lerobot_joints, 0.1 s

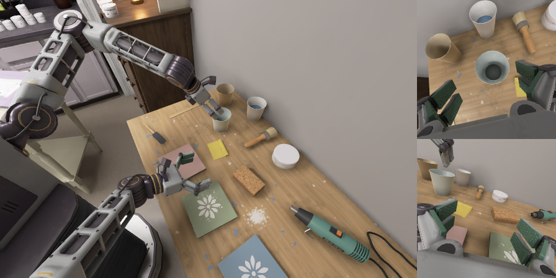R joints 102 -12 -118 92 6 -52 -63, 516 353 88, 69 68 -25, 70 -71 2, 112. L joints 32 112 -37 116 77 -64 -114, 481 625 138, 36 36 -86, 71 -71 0, 112. Torso joints 300. Camera 645 44 672, -19 60 -78, 96 27 -2
{"right_j1.pos": 101.6, "right_j2.pos": -12.2, "right_j3.pos": -118.4, "right_j4.pos": 92.3, "right_j5.pos": 6.3, "right_j6.pos": -51.7, "right_j7.pos": -63.2, "right_grip.pos": 100, "left_j1.pos": 31.6, "left_j2.pos": 112.1, "left_j3.pos": -36.6, "left_j4.pos": 115.8, "left_j5.pos": 77.4, "left_j6.pos": -64.1, "left_j7.pos": -113.9, "left_grip.pos": 100, "t1.pos": 299.9}

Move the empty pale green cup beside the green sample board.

{"right_j1.pos": 101.7, "right_j2.pos": -12.2, "right_j3.pos": -118.3, "right_j4.pos": 92.4, "right_j5.pos": 6.3, "right_j6.pos": -51.8, "right_j7.pos": -63.1, "right_grip.pos": 100, "left_j1.pos": 27.6, "left_j2.pos": 105.1, "left_j3.pos": -33.1, "left_j4.pos": 110.8, "left_j5.pos": 72.7, "left_j6.pos": -65.8, "left_j7.pos": -114.2, "left_grip.pos": 100, "t1.pos": 299.8}
